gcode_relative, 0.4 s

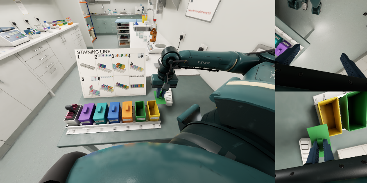R 303 -331 112, 0 0 -100, 53 85 0, 13. L 299 249 277, 0 0 -100, 0 100 0, 110. Base. Head -34 45. Camera 97 -46 468, 59 -40 -70, -57 -82 0

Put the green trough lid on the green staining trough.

T1 G91 G1 X10.1 Y84.4 Z12.9 A-0.4 B0.0 C0.5 S9.1
